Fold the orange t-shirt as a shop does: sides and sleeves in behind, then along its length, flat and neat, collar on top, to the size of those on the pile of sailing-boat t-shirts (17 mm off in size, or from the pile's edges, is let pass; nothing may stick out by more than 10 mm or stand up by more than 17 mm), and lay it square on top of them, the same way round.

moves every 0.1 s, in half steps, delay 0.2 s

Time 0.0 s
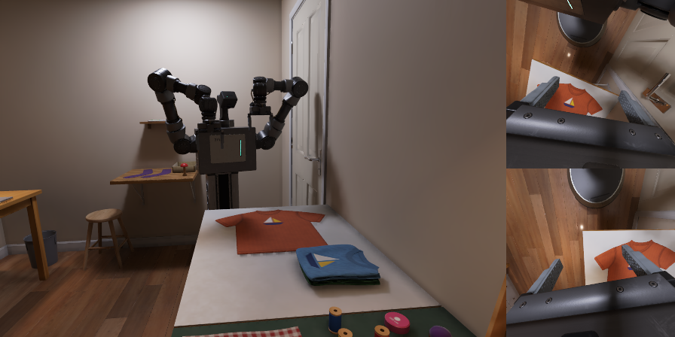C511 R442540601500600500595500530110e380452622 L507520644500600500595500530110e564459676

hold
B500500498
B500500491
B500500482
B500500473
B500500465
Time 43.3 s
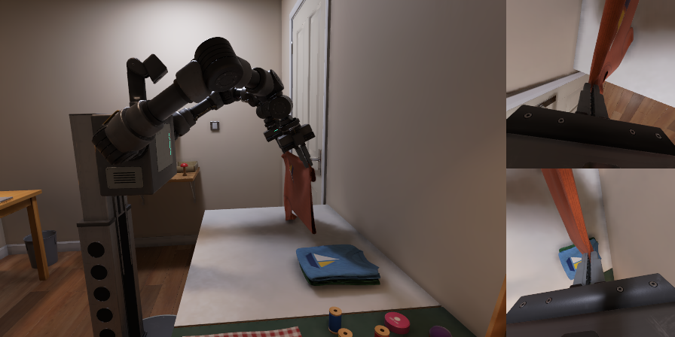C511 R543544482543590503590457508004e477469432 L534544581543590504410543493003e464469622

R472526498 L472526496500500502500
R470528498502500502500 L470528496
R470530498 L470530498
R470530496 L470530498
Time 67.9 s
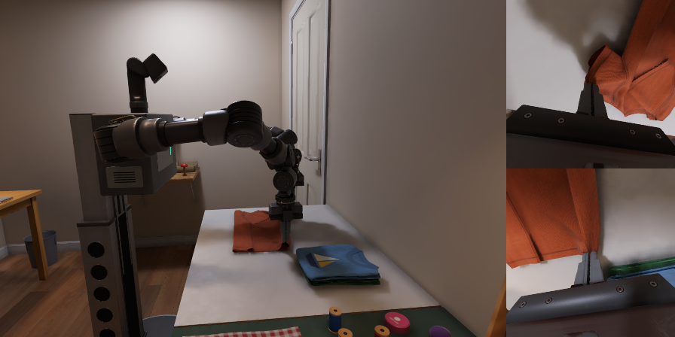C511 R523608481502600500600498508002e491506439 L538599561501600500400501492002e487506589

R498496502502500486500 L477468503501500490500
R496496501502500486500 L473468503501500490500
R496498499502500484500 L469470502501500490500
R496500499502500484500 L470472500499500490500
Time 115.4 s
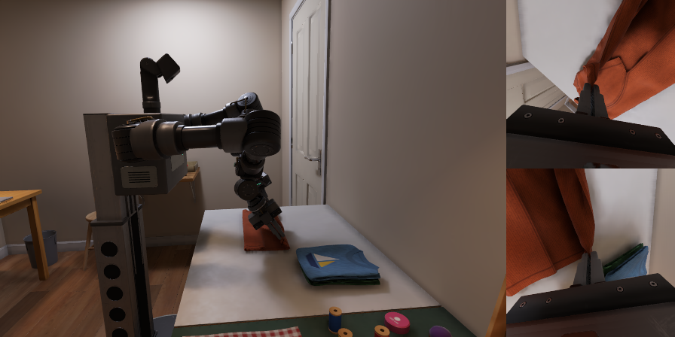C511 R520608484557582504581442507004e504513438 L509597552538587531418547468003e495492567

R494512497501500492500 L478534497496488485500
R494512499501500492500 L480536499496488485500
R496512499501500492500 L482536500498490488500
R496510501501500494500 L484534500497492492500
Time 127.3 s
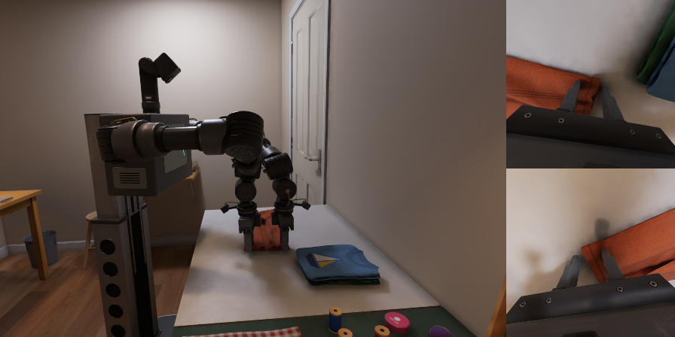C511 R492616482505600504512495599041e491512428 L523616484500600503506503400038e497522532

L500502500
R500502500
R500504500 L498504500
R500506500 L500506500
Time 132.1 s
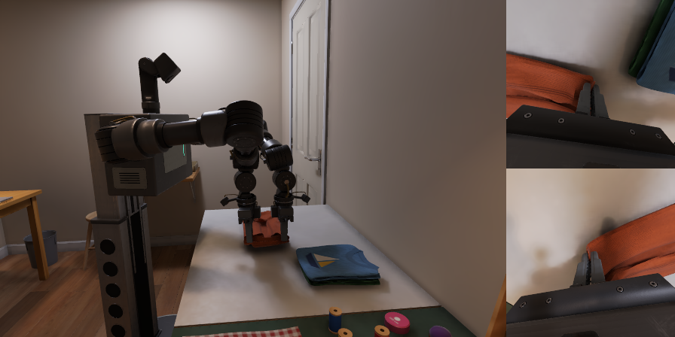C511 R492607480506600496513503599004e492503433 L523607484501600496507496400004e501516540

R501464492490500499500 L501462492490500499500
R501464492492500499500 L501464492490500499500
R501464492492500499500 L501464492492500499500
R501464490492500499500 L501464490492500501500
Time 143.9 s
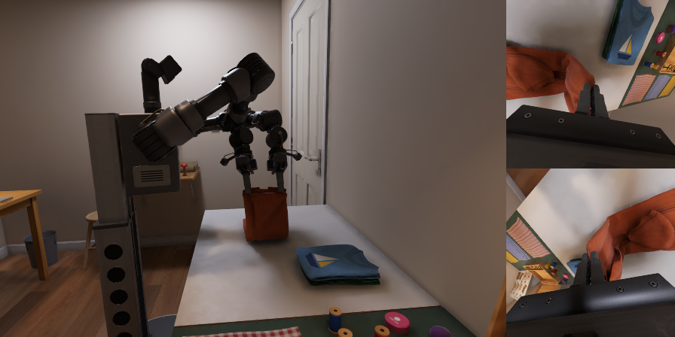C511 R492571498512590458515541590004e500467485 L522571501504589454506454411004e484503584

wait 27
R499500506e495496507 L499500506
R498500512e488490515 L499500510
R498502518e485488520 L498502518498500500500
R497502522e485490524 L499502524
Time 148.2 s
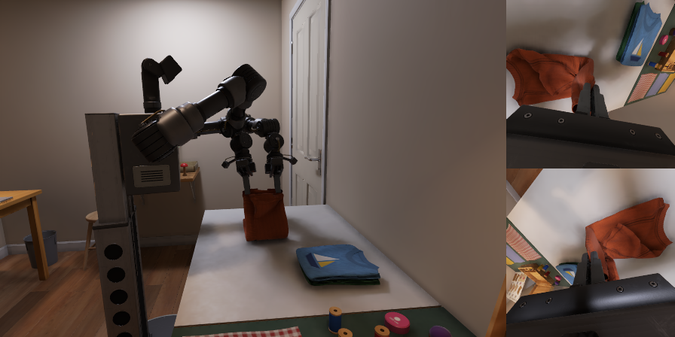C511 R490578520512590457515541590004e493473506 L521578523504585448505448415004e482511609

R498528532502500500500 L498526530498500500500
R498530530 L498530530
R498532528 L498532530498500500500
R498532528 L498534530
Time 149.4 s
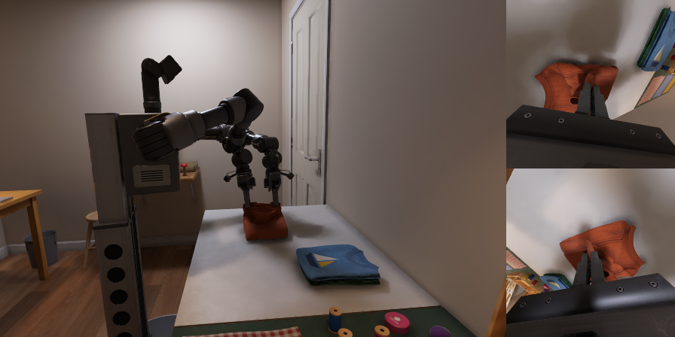C511 R490598536511590459515540591004e492493521 L520598539504583445505445417004e477525623

R499526508e501530508 L501528510498500500500
R497522506e503526504 L499522506
R499518504e506524501 L499516504
R500512502e506520499 L500512502
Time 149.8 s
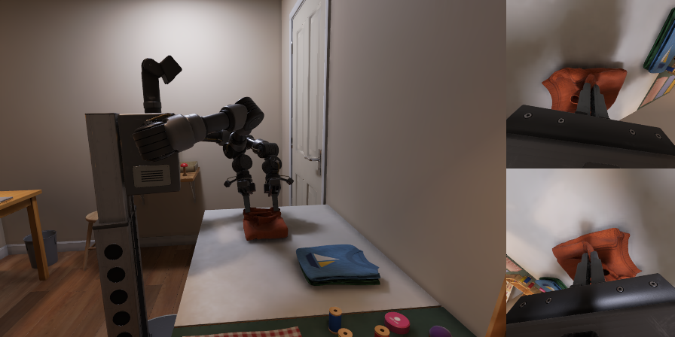C511 R489604538511591459515539591004e492499522 L520604541504583444505444417004e476529624

R500508502e502510500
Re500502500
hold
hold
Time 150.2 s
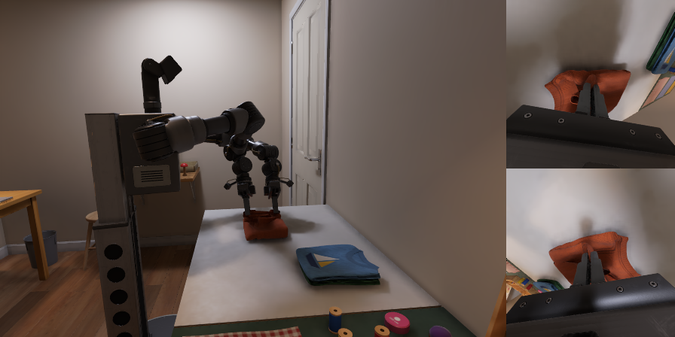C511 R490606539511591459515539591004e493502522 L520606541504583444505444417004e476530624

hold
hold
hold
L500500500
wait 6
R500504500502500500500 L500504500498498498500
R500508500 L500510500
R500512502504500501500 L500514502
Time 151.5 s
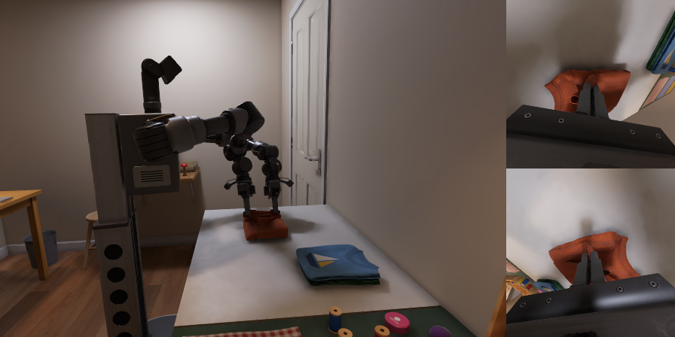C511 R490606539511591459515539591004e493502522 L520605541504583444505444417004e476530624

R500514502504500501500 L500512502
R500514502504500501500 L500512502
R500512502504500501540 L500510502500500500540
R500504502502500500540 L500502502500500500540
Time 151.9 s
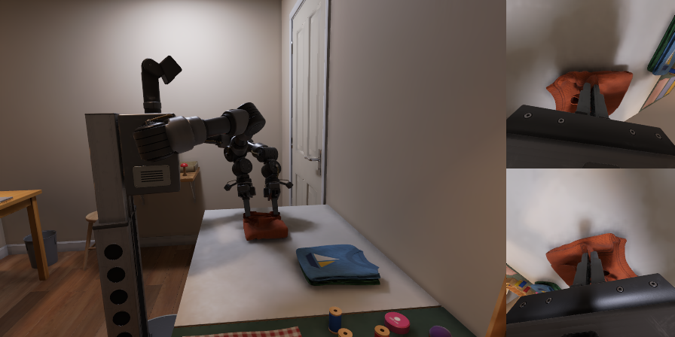C511 R490608539511592461515537592004e494504522 L520608542505582444505443418004e476532625

R500498500500500500540 L500496500500500500540
R500492500500500500540 L500490500500500500540
R500492498500500500529 L500488500500500500531
R500492498502500500500 L500488500502500500500
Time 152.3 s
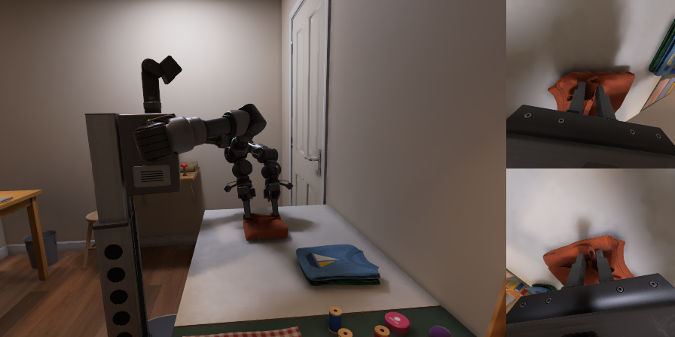C511 R490609540511592463514536592036e494504521 L520609542505582444505443418034e476532625

R498494500 L500492500504500501500
R498492502504500501500 L500492500506500501500
R499488504506500501500 L499490504508500501500
R499480504510500499500 L499482504512500502500
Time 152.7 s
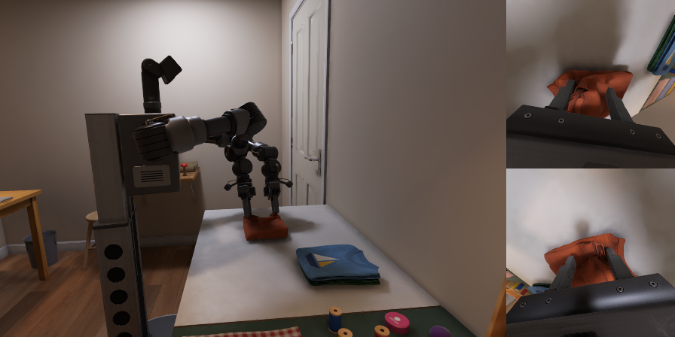C511 R490607539511593464514535593057e495503520 L520606542505583445506445417058e476530624

R499470504514500500500 L499474504518500502500
R498462502518498502500 L502464502524500501500
R496456499522498503500 L502460500526500501500
R495452495522500503500 L506454499528500504500e521430444
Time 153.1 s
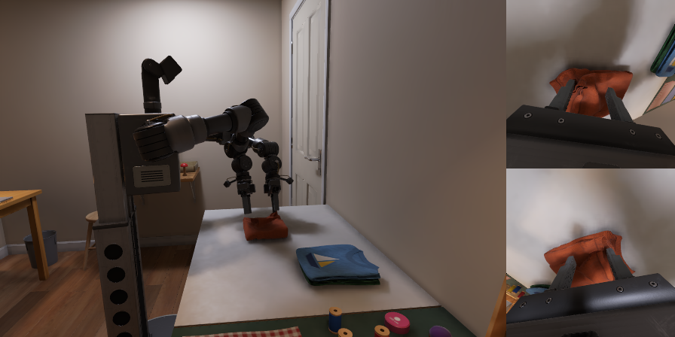C511 R489603541511595471514527595057e498497514 L520602543504588454506453412058e479523620

R495454493522500503500 L506456499528500504500
R497470496 L506470499518500502500
L502490500
R500500502500500500500
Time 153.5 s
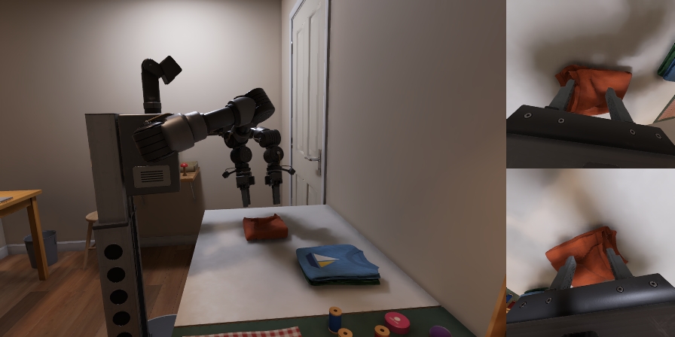C511 R489593539510599486513512598057e503489503 L521593543503596471507471405058e482511609

L499500504
hold
hold
hold
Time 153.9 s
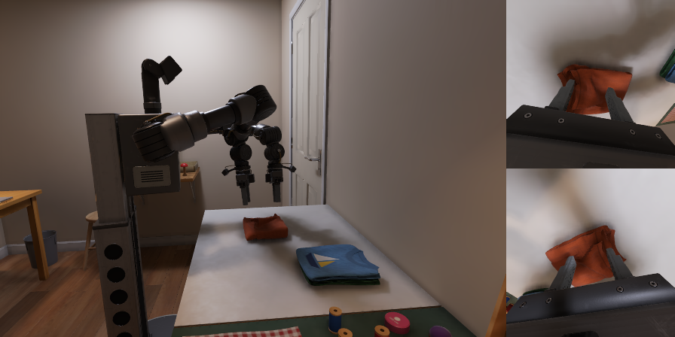C511 R488593540510599487513512598057e503489503 L521593543503596472507472404058e482510609

hold
R500500498500504500500 L499500504
R501498492502510500500 L501498504502500500500
R502494484502516500500 L503494506
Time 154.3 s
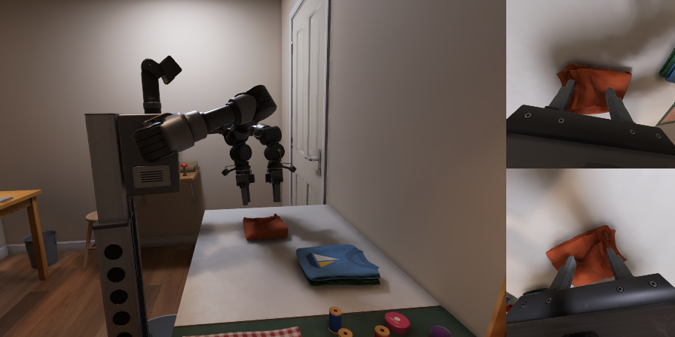C511 R488593539509599487513512598057e503489503 L521593543503596472507472404058e482510609

R503492478504520499500 L503492506502500500500
R503492474504526499500 L503494510502500500500
R505492472504532499500 L504492513504500501500
R506490469504534499500 L504490515504500501500
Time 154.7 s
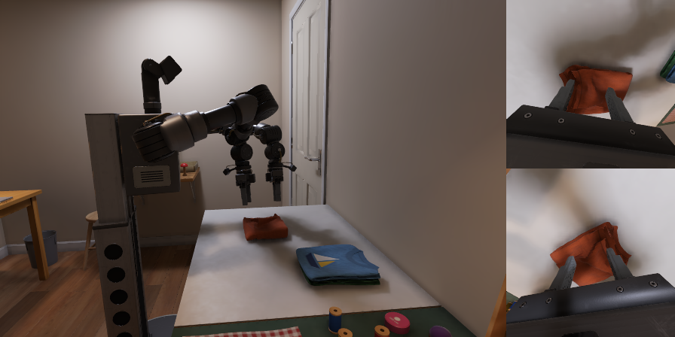C511 R489592536509599488525510596057e505489498 L522592544503596473507473404058e482509609

R506490469504534499500 L504488515504500501500
R506490469504534499500 L504488517504500501500
R506490470504536499500 L506488519504500501500
R506492470506536499500 L505488523506500501500
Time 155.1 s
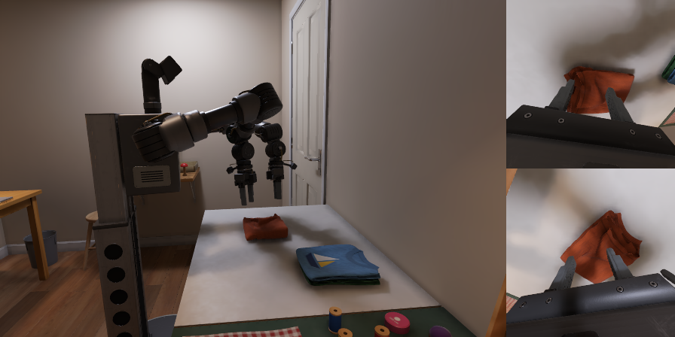C511 R490590530507599489548506588057e508488490 L523590548502597476507476403058e482507609

R505492472506534499500 L505486523506500501500
R507492473504534499500 L503486523506500501500
R507492475504536499500 L503486523506500501500
R505494476504536499500e508496467 L503488525506500501500
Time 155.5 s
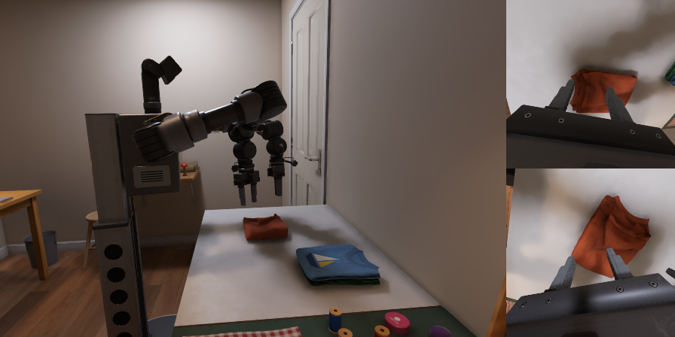C511 R491588524505600492568502573057e511488482 L524587552502598479507479402058e481504610

R505496478506534499500e506494469 L503488525506500501500
R507498479506534499500 L501488524506500501500
R506498481504534499500 L501490522506500501500
R506500483502534500500 L499490522506502501500
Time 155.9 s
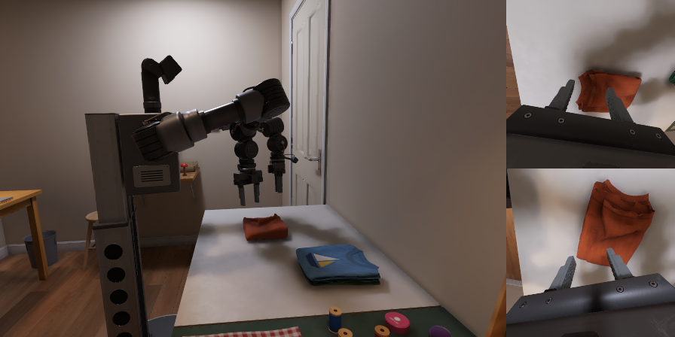C511 R493587519505600494584499553057e512487474 L525585557501599483507483402058e481501610

R508500485502536500500 L499490524506502501500
R508500485502536500500 L499492526506500501500
R506500483502536500500 L499492524506500501500
R506500483500534500500 L497492524
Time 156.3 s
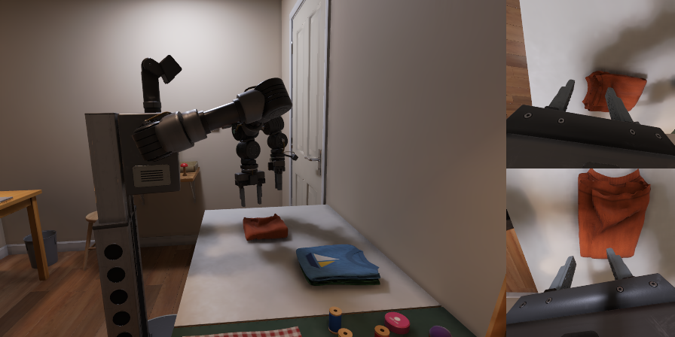C511 R494587516503600495595498530057e513488469 L525583562501599487506487401058e480499611

R506500483500534498500 L497492524504500499500
R508500485500534498500 L497494524
R508500485502536500500 L497494524504500501500e493482507
R508500485502536500500 L497494524e491474505
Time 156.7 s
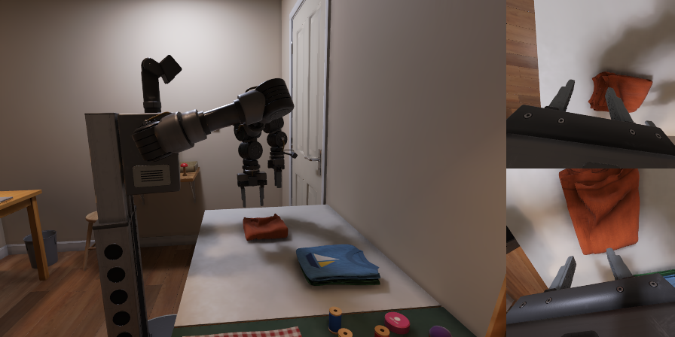C511 R496587512503600495600497505057e514489465 L524581567501600491506491401058e479497613

R508500483502536500500 L495494524
R508498485500534500500e501496480 L493494521502500500500
R510498487500534500500e498494484 L495494526
R509500489500534498500 L495494526504500501500
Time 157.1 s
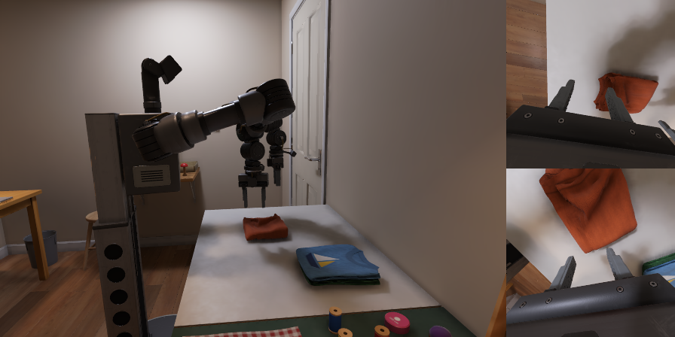C511 R497587509501600496598498480057e514489460 L523580572501600492506492401058e477493616

R510502487502536498500 L493494525
R510500485502536500500 L491494523
R510500485502534500500 L491494523502500500500
R509500489500534500500 L493494523504500501500
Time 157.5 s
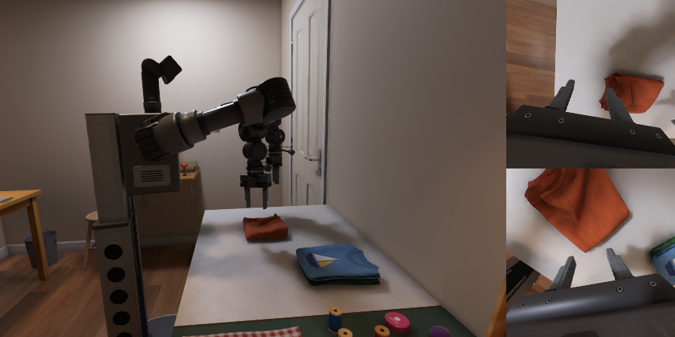C511 R500587506501600497590498456057e514489456 L522579577501600494507494400058e476492619

R509500491500534500500 L491496525
R509500491500536500500 L491496525502500500500
R509502489502536498500 L489496525502500500500
R509502491502536498500 L489496525
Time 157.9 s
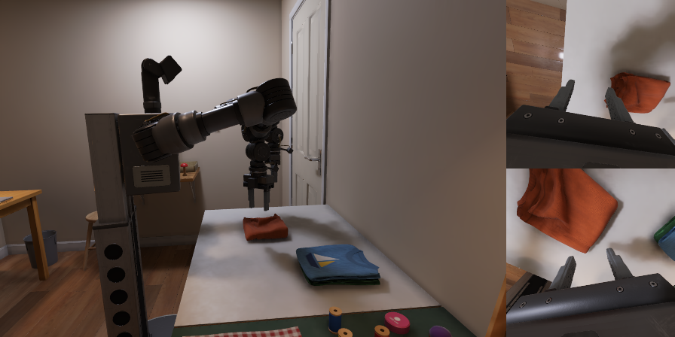C511 R502587504500600497576498435057e514490453 L520578582500600496507496400058e474491622

R511500491502534500503 L489496525502500500500
R511500493500534500500e499498490 L489496523504500501500
R511502493500536500500e499498490 L489498521
R511502495502536498500 L489498521
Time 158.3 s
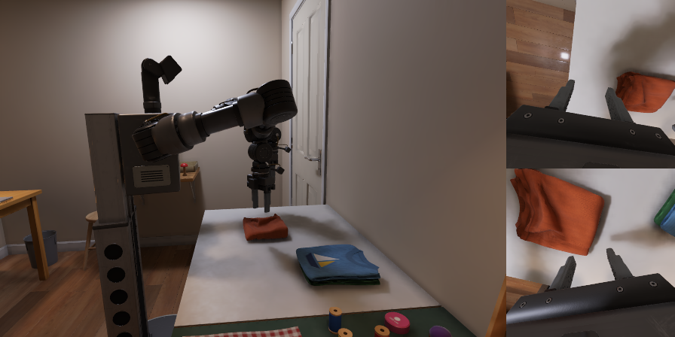C511 R504587502500600498557499418057e514491449 L518577587500600497507497400058e472490626

R511500495502534498500 L490500519502500500500
R510500497502534500500 L490498515
R510502497500534500500 L492498513
R510502497500530500500 L494500513
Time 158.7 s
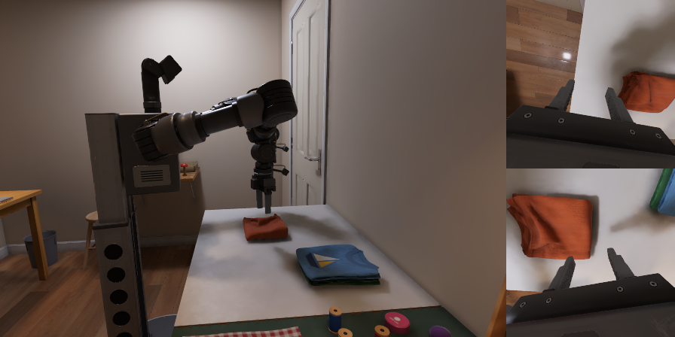C511 R506588501500600499534499406060e514492447 L516577591500600499506499400058e470489629

R508502499500524500500 L495500511502500500500
R506500501502518500500 L495500509
R502500500502512500500 L495500505
R502500498500506500500
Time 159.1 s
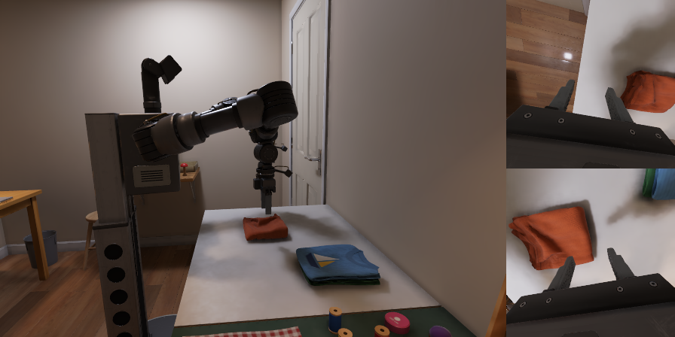C511 R508588500499600500514500401060e514493446 L515577594500600500506500400058e469489630

hold
hold
hold
R500506502
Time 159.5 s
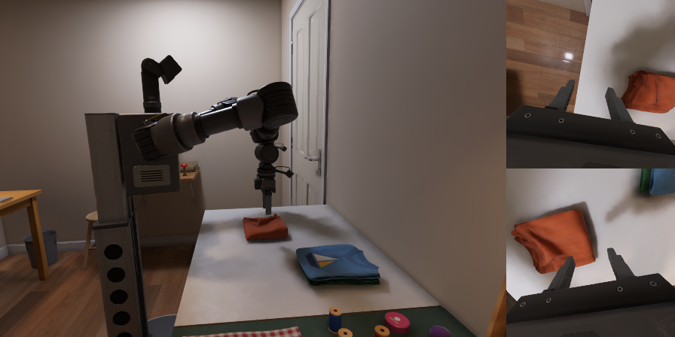C511 R508588500499600500510500401060e514493445 L515577594500600500506500400058e469489631

R499514504502500500497
R499524506
R501530508502500498500
R501536508502500498500
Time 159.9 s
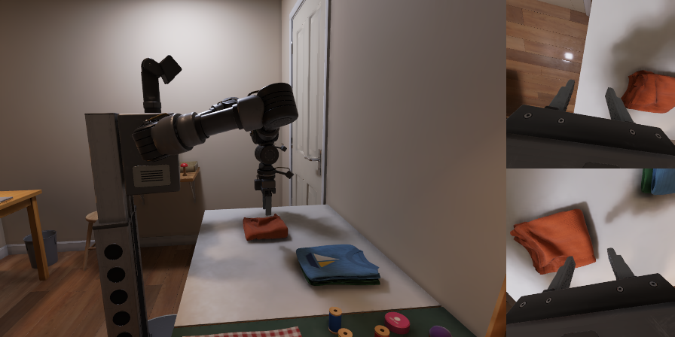C511 R508590501499600501510501401058e515495446 L515577594500600500506500400058e469489631

R501536508502500500496e507526509
R499538506502500500500e505522509
R499538506504500499500
R499538506
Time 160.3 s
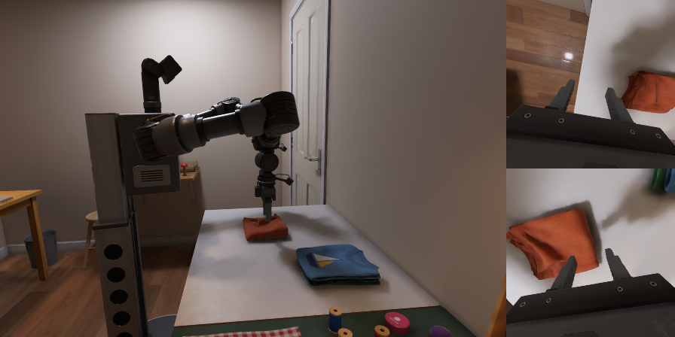C511 R509597503499600502511502401053e516501448 L515577594500600500506500400058e469489631

R501538506
R499540504502500500500
R499538504504500501500
R499536504
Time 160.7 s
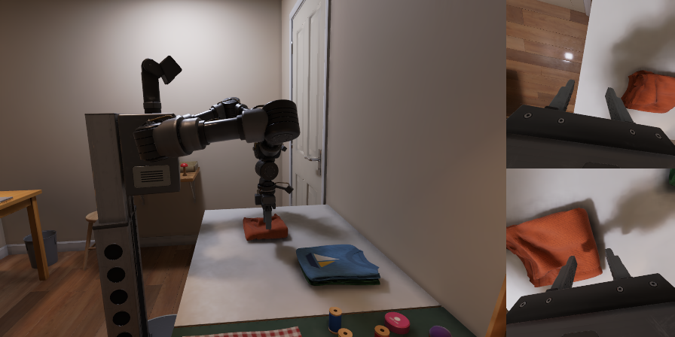C511 R509606504500600503511503401053e517507449 L515577594500600500506500400058e469489631

R500534502
R500526502502500500500
R500518502
hold
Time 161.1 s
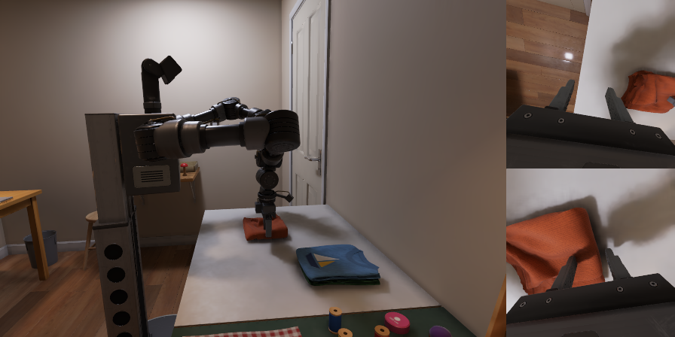C511 R509613504500600505510505401053e518513449 L515577594500600500506500400058e469489631

hold
R500500500
hold
hold
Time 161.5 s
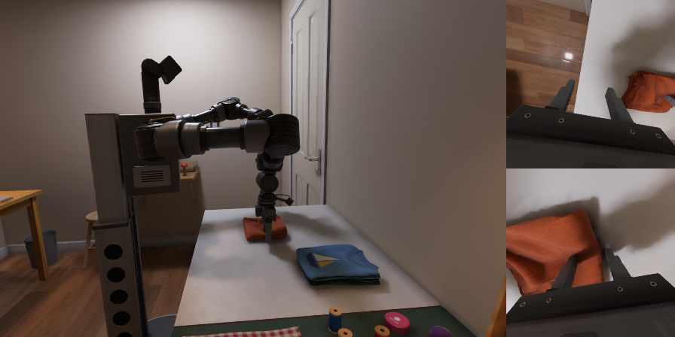C511 R509615505500600506510506401053e518514449 L515577594500600500506500400058e469489631

hold
R500502500
R500504500
R498504500
R498504500
R500504500
hold
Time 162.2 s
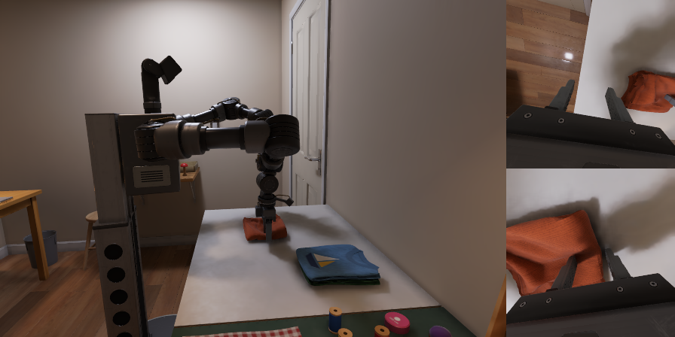C511 R509615504500600506510506401053e518515449 L515577594500600500506500400058e469489631

R500502500
R500504500
hold
hold
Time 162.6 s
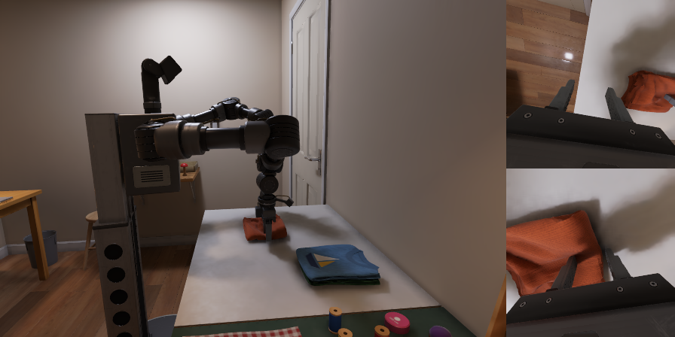C511 R509616505500600506510506401053e518515449 L515577594500600500506500400058e469489631

R500502500
R500504500
hold
hold
hold
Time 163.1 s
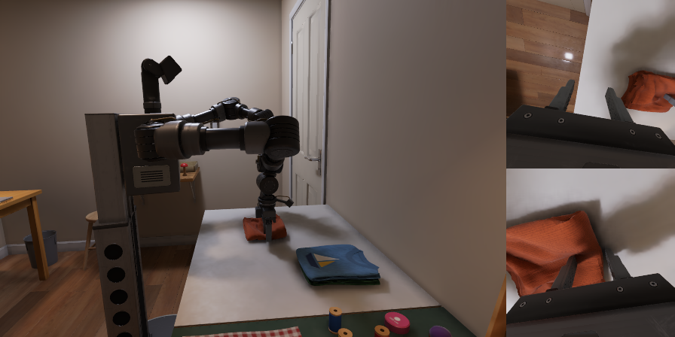C511 R509616505499600506510506401053e518516449 L515577594500600500506500400058e469489631

hold
hold
R500504500
hold
R500504500500500500494
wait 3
R500504498498500498497
hold
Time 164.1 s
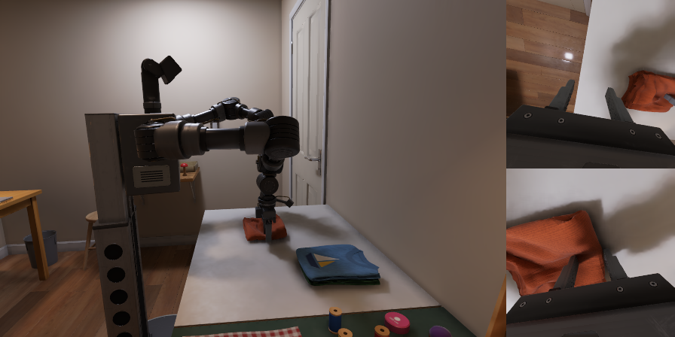C511 R509616505499600507510507401048e518516448 L514577594500600500506500400058e469489631

R500506498498500500494
hold
hold
L500500500
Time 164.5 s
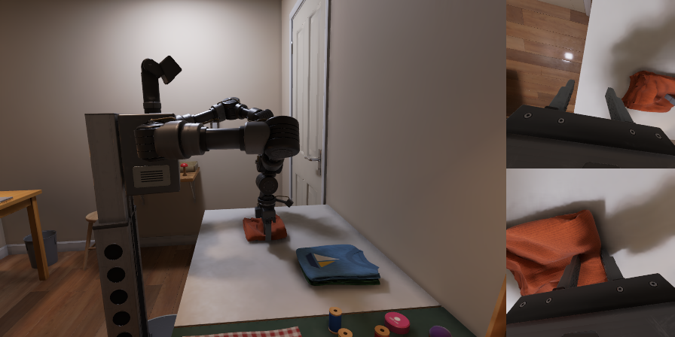C511 R509616505500600507511507401039e518516449 L514577594500600500506500400058e469489631

R500504498498500500494
hold
R500506498498500500497
hold
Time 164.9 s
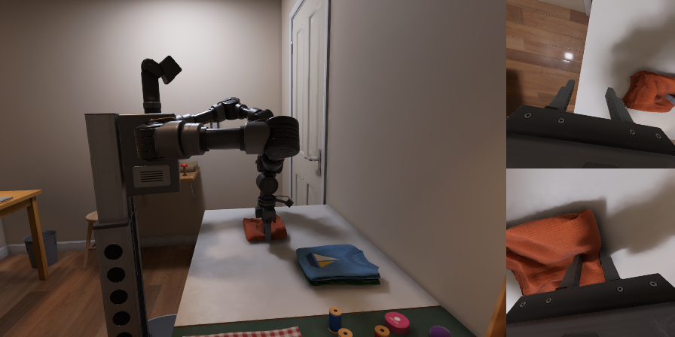C511 R509616505500600507511507401034e518516449 L514577594500600500506500400058e469489631

R501506496498500500494
hold
R501504496498500500497
hold
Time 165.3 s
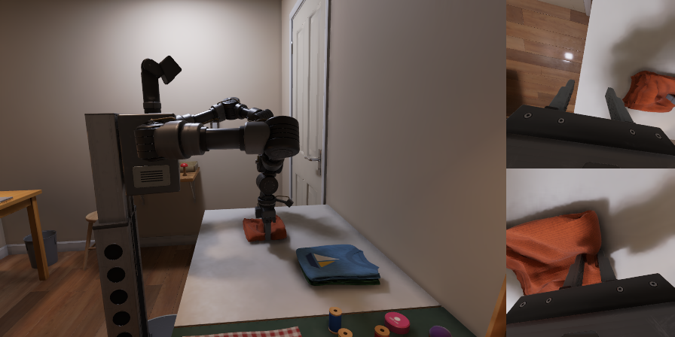C511 R509616505500600507511507401026e518516449 L514577594500600500506500400058e469489631

R500506498498500500494
hold
R498506498498500500494
hold
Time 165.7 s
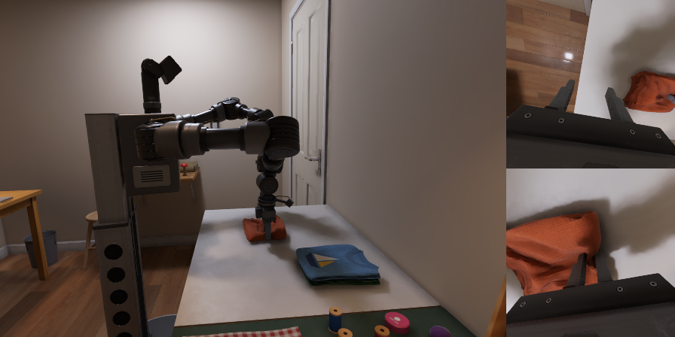C511 R509616505500600506510506401018e518516449 L514577594500600500506500400058e469489631

R500504498500500500496
R500504498
R500506498500500500497
hold
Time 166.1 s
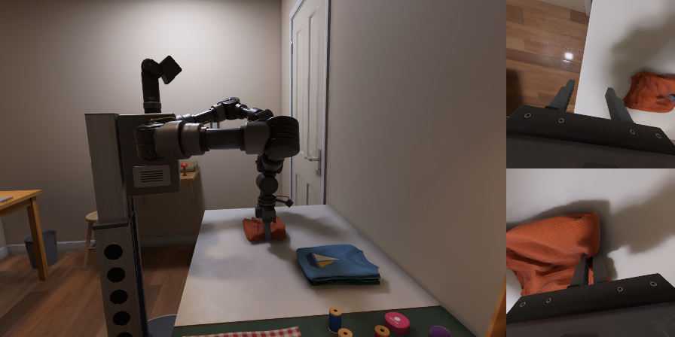C511 R509616505500600507510507401009e518516449 L514577594500600500506500400058e469489631

R500504500
hold
R500504500498500500497
R500504500498500500504
R500504500500500500504
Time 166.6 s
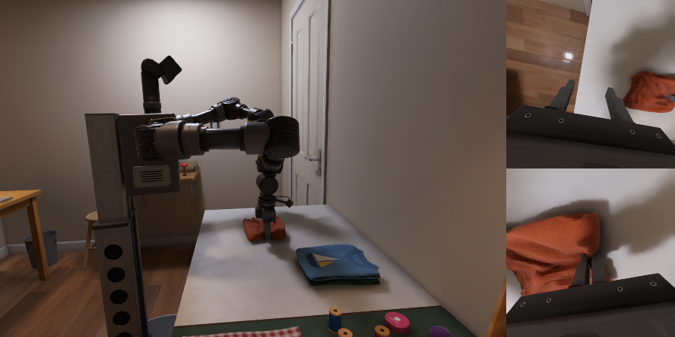C511 R509616505500600506510506401005e518516449 L514577594500600500506500400058e469489631

hold
hold
hold
hold
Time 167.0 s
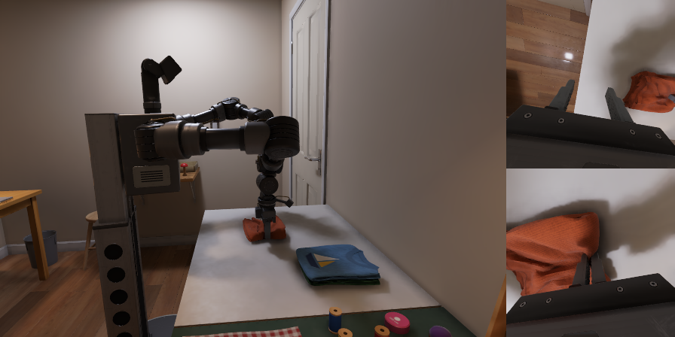C511 R509616505500600506510506401006e518516449 L514577594500600500506500400058e469489631

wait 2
R500498500
R500492500502500500500
R500482500
R498472500504500501500
R498464500506500501500
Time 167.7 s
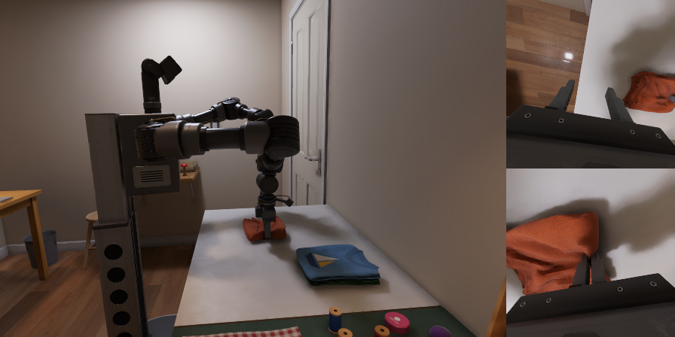C511 R509615505500600507510507401005e518515448 L515577594500600500506500400058e469489631

R498460500506500501500
R500458500506500501500
R500458500
R500460500502500500500
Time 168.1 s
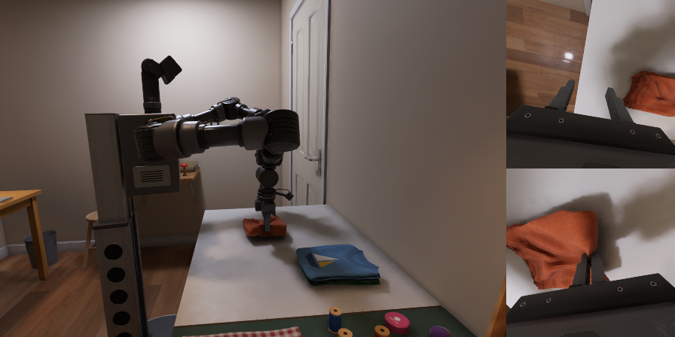C511 R508607505499599511510511401005e517510443 L514577594500600500506500400058e469489631

R500460500502500500500
R500460498
R500458498502500500500e494466487
R498460498e493466489
